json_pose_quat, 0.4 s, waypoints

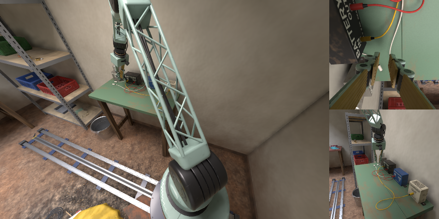R 1002 -297 111, 39 4 -92, -11 99 -1, 24. Base. Camera 34 149 628, 47 -53 -70, -75 -66 0
{"arm": {"position": [1.002, -0.297, 0.111], "rotation": [0.200, -0.056, 0.978, 0.008], "gripper": 0.024}, "base": [0.000, 0.000, 0.000]}

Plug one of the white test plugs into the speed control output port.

{"arm": {"position": [1.088, -0.255, 0.095], "rotation": [0.195, -0.288, 0.935, 0.061]}, "base": [0.000, 0.000, -0.001]}
